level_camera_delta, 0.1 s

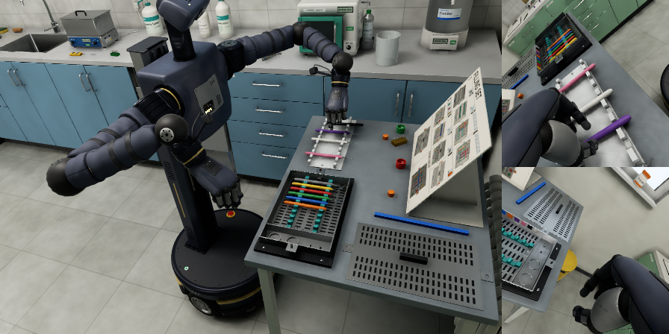R -132 624 665, 0 100 0, 86 0 -51, 6, tips 15 32 124, 15 61 125, 7 44 74, -10 40 66, -22 39 59. L 205 778 1201, 2 100 3, 36 -4 93, 6, tips 15 -32 124, 15 -62 125, 7 -43 74, -10 -41 66, -22 -39 59. Base. Camera 1707, -8 61 79, 99 13 0

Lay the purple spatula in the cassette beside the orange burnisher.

R500500500500500500499t500500500i500500500m500500500r500500500l501500500 L500513500500500500501t500500500i500500500m500500499r500500500l500500500 B500500500
